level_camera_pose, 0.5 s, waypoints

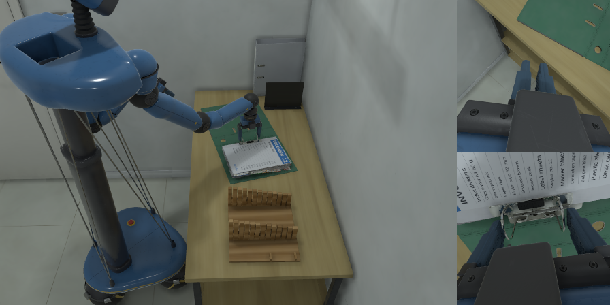R 117 1313 1578, 0 100 0, -96 0 -27, 94. L -295 1155 1722, 56 73 40, 57 1 -82, 13. Base. Camera 2155, 1 67 74, 100 -1 0
R529828644500600500404500473094 L426789680556573540557501418013 B500500500

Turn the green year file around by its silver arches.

R529830644500600500404500473086
